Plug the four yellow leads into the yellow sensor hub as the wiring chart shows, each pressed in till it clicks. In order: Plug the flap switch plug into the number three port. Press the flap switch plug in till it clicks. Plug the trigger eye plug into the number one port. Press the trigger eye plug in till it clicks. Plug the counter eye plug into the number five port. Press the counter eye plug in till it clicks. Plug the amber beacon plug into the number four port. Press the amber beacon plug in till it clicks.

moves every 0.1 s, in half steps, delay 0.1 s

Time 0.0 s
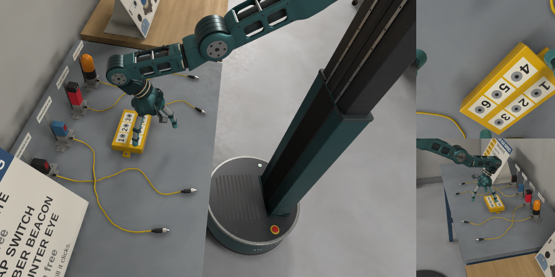C553 R473695407500600500400500491148t500416653i573542653m427542653e516612415

hold
B505500500
B518500500
B534500500
B545500500
B546500500
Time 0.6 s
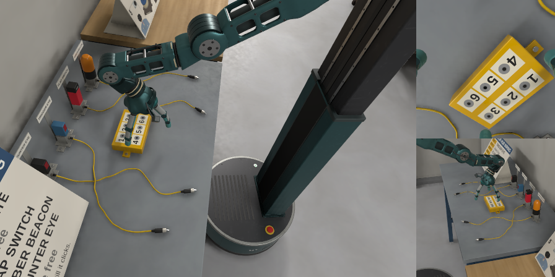C553 R462694406499600500400499491148t500416653i573542653m427542653e504612414

B538500500
B521500500
hold
hold
hold
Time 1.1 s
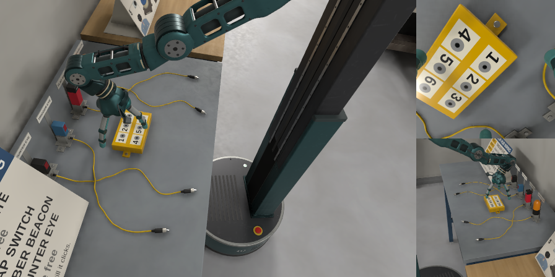C553 R449696405501600500400501491148t500416653i573542653m427542653e493612413

hold
hold
hold
hold
hold
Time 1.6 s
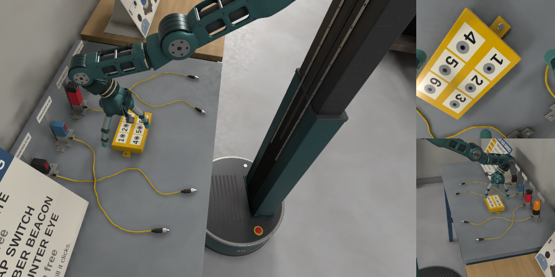C553 R450695405500600500400500491148t500416653i573542653m427542653e494612413

hold
hold
Rt500503500i497498500m503498500
Rt500512503i486492504m514492504
Rt500532508i478488506m522488506
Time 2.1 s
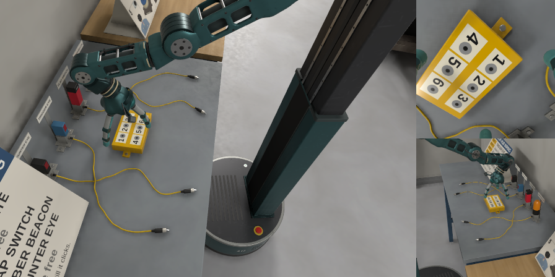C553 R451695405500600500400500491142t500420653i569540653m431540653e494612413

Rt500532506i478488504m522488504
Rt500534502i478487502m522487502
Rt500538495i478487500m522487500
Rt500538489i479488498m521488498
Rt500537484i479488496m521488496
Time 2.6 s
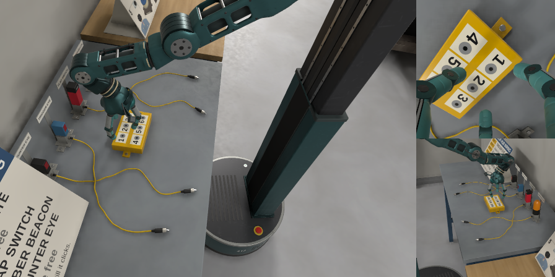C553 R451694405500600500400500491061t500471657i538522658m462522658e494612413

Rt500533479i481489495m519489495
Rt500529474
Rt500523477
Rt500518480
Rt500513484
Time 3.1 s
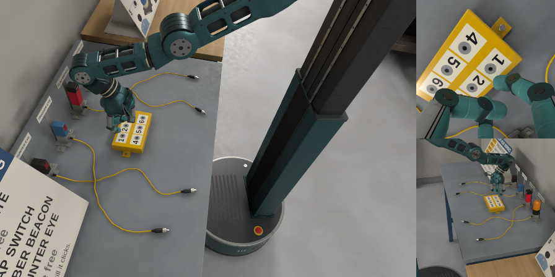C553 R451695405500600500400500491023t500522621i516509653m484509653e494612413

R498500504502502500500t500507486
R494502514504508502500t500503491
R490502530508516506500t500500495
R486504546510526508500t500499495
R483504562514534512500
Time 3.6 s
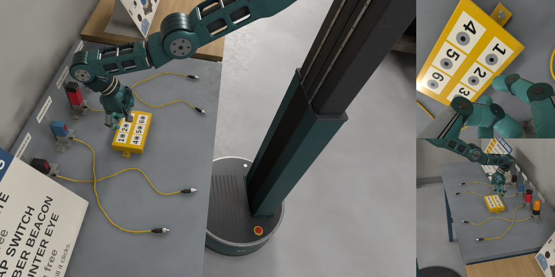C553 R450695409497600504400497499028t500529607i516509653m484509653e494612415

R481502576518542514500
R485502590522552514500t500500499
R489500604524560516500
R499498616526566516500
R511494622528574516500t500500501
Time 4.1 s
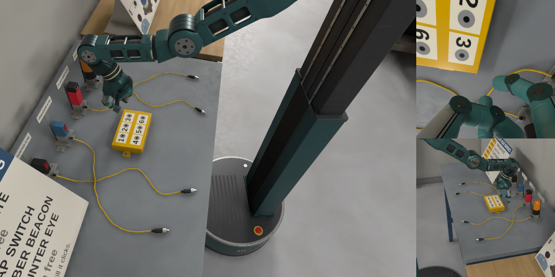C553 R446695433491596525411481541027t500528603i516509653m484509653e498619424

R525490626528582516500
R541488626528586516500t500501502
R555486623528590516500t500501502
R569482615526594514500t500501502
R581482603522596514500
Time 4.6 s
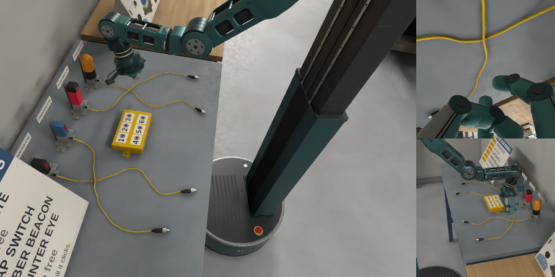C553 R458691470512586550476454585028t500529606i516509653m484509653e510629439

R589482587520598514500t500500501
R595484573518598512500
R593484557514596512500
R590486541512592512500
R584486529510588512500
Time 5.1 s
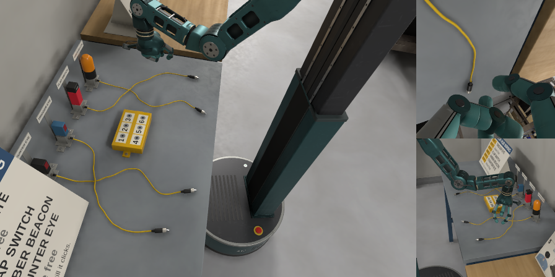C553 R483687488543583536553445564028t500530606i516509653m484509653e525637446

R576488519506582512500
R566488511504574512500
R558490505504568512500
R548490498502560510500
R538492496500550508500
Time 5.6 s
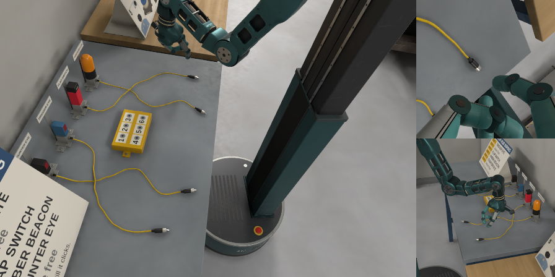C553 R500684490548588507586452514028t500530607i516509653m484509653e537642447

R528492496500540508500
R520494498500530506500
R512496498500520504500
R506500500500510502500
R502500500
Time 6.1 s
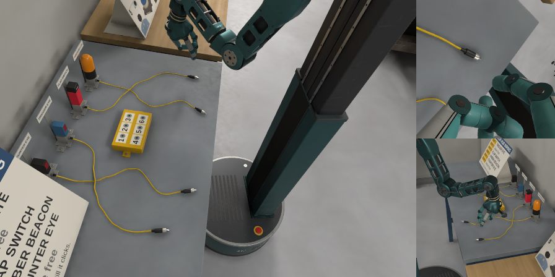C553 R505683489543590496590456492028t500529607i516509653m484509653e541644446

hold
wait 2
R500508500e498508500
R500522500e498522500
R500538500e500536500
R498550500e500542498
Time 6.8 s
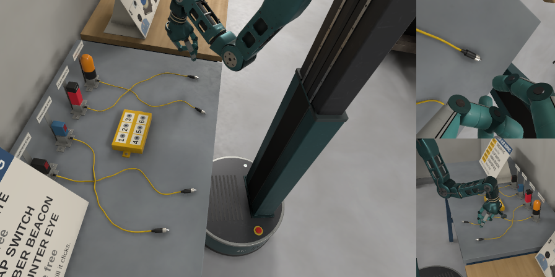C553 R505685489543590496590456492028t500529607i516509653m484509653e541646446

R500552500e502544498
R500546500e500544498
R500534500e498542500
R500518500e496530502
hold
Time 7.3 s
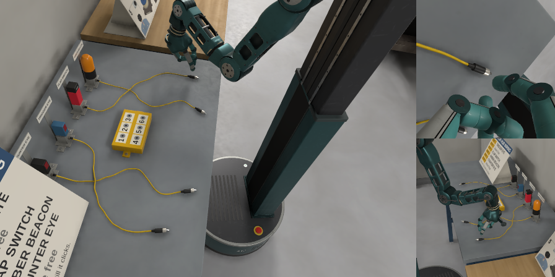C553 R505697489544590496590456492028t500530607i516509653m484509653e542657446

hold
hold
hold
R500512498500506500500
R502524500500512500500
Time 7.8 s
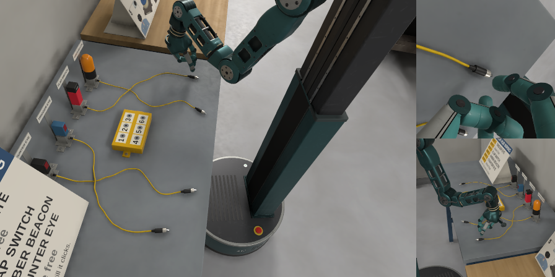C553 R505698489543590496590456492028t500530606i516509653m484509653e541659446

R502538500500514500500
R502546500502512500500
R502542500502508500500
R502534500
R500522500
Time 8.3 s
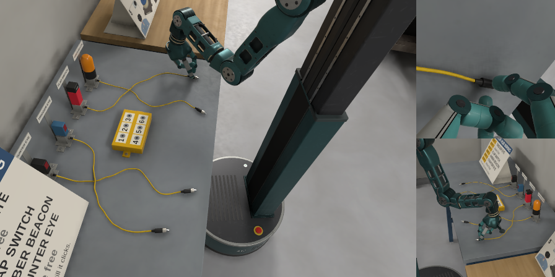C553 R505708489543590492588456483028t500529607i516509653m484509653e543660445

R500512500500500500500
hold
Ri499499500m501499500
Rm502499500
Ri498499500m503498500
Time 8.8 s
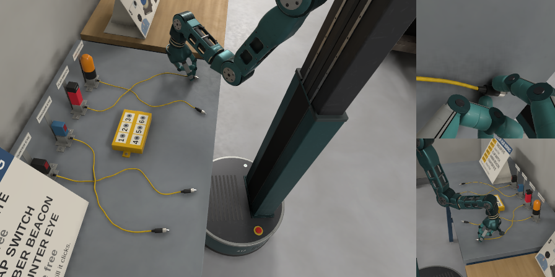C553 R506710489543590492588456482028t500529607i516509653m484509653e543660445

Ri490494500m510494500
Ri483490491m517490491
R500506500i485491491
Ri492495493m512492492
Ri493496495m510492493
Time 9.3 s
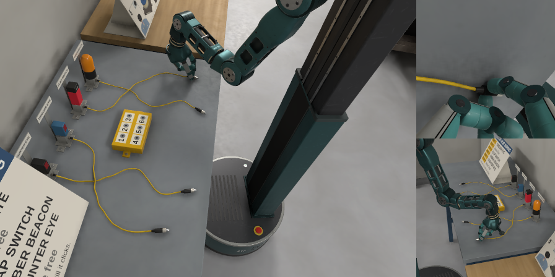C553 R506710488543590492588456482021t500530606i510506651m487507652e543660445

Ri494496496m510492494
Rm509492495
Rt500500499i494496497m508492496
Ri494496497m507492496
Ri494496497m507492496
Ri494496497m506491496
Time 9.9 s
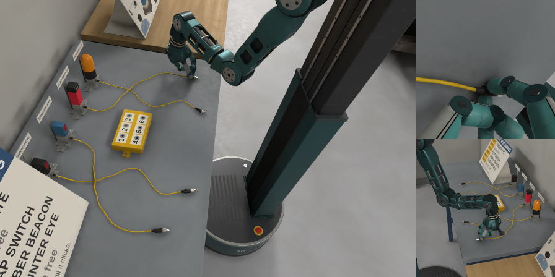C553 R506710488543590492588456483021t500529606i511506651m487507652e543660445

Rt500500501i495496497m506491496
Ri495496498m505491496
Ri496496498m505491496
R498498500i496496498m504491496
R498492500t500500498i497497498m504490496
Ri495496497m505490496
R500496500i495496497m505490496
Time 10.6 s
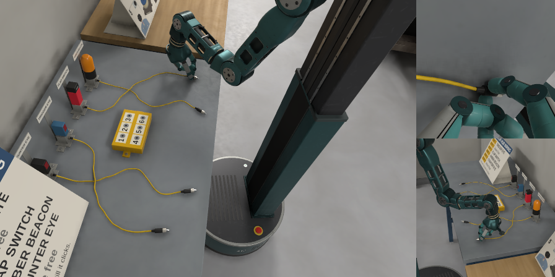C553 R505709489543590492588456482022t500529606i511507652m488507651e543660445

Ri495496497m505490496
Ri495496497m505490496
Rt500500501i491495497m510494497
Rt500500502i482490488m518490488
hold
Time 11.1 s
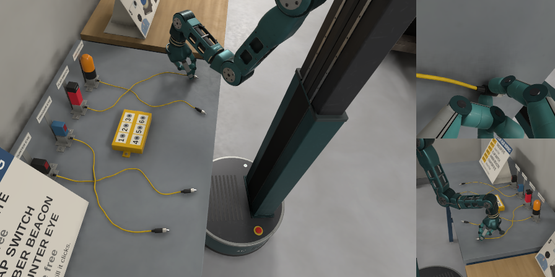C553 R505709489543590492588456482021t500530605i511507652m488507652e543660445

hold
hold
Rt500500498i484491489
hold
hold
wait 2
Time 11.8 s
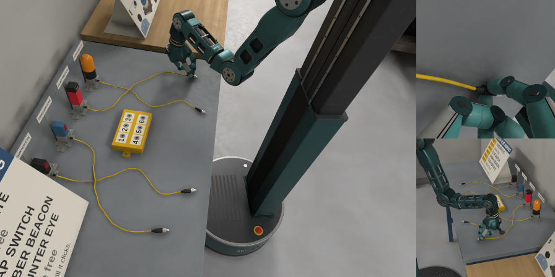C553 R505709489543590492588456482020t500529605i510506651m489507651e543660445

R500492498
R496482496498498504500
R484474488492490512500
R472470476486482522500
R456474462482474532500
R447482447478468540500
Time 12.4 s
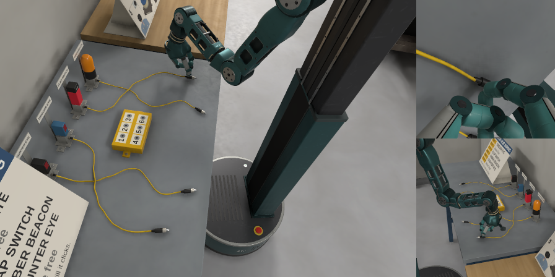C553 R502704486536593490593463491012t500529605i505503648m494503648e543660445

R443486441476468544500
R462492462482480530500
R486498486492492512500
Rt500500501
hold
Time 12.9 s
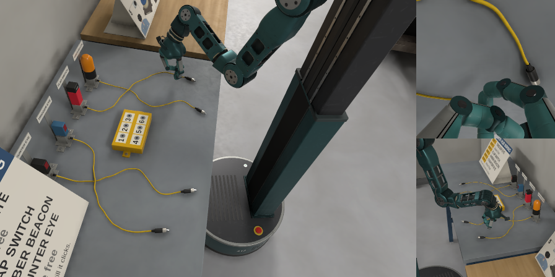C553 R491701475513597481598490515012t500529605i505503648m494503648e545660444

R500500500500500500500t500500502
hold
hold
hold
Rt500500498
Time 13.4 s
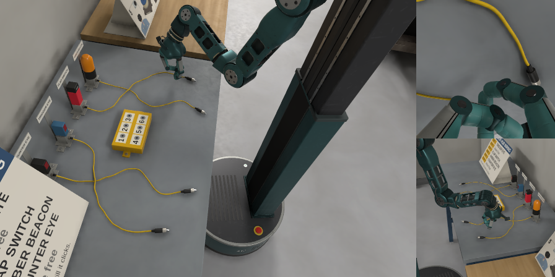C553 R491701475513597481598490515012t500529607i505503648m494503648e545660444

Ri510506505m490506505
hold
Rm491505504
hold
Rt500500501
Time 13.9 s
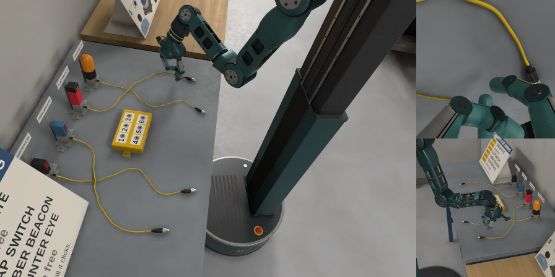C553 R491701475513597480598490515026t500530605i514508652m485508652e545660444

Rt500500502
hold
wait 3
R506498506502506494500
R514498514506516486500
R524496524510528476500
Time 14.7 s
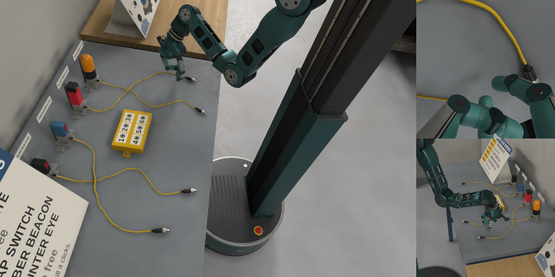C553 R492701477516597482598485510027t500530607i515509653m485509652e545660444

R532494532514538468500
R538490536516544464500
R538490534516542464500
R530492524514532472500
R518494516510522480500
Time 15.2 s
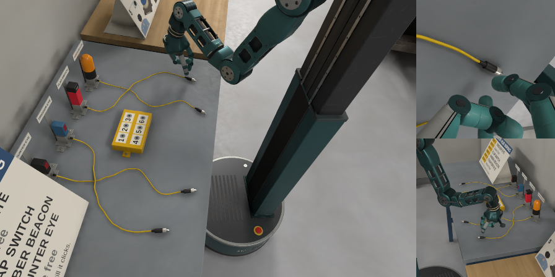C553 R502698485538591484587459473027t500530607i515509653m485509652e541659446

R508496508
hold
hold
hold
R502512498500500500500
R502526498500502500500
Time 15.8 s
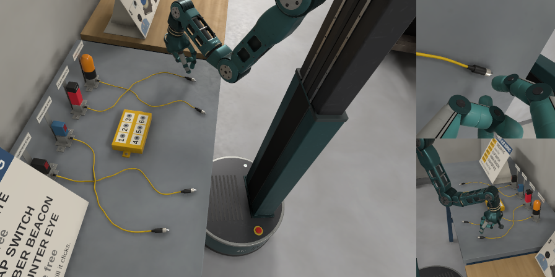C553 R503698486541590484584456468027t500530607i515509653m485509652e541658447

R500540500
R500546500502502500500
R500542500
R500534500
R500522500
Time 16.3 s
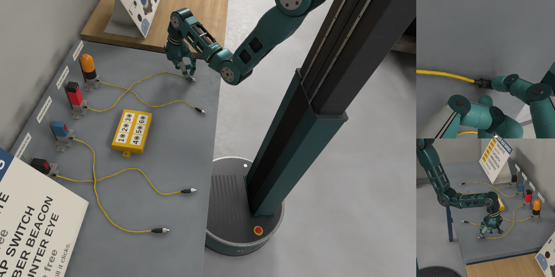C553 R503708486541590484583456467027t500529607i515509653m485509652e542659445

R500512500
hold
Rm500500501
hold
Ri501501501m500500502
Ri491495499m509495500
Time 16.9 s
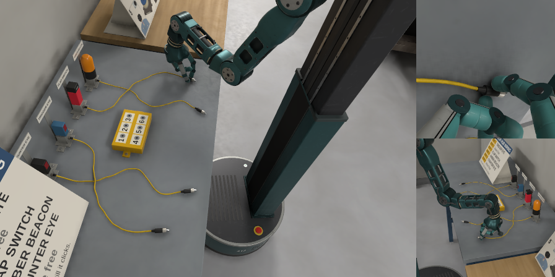C553 R503710486541590484583456466027t500530607i515509652m485509652e542659445

Ri482490490m517490491
Ri484490490
Ri490494494m514491491
R500508502i492496495m513491492
Ri492496496m512491493
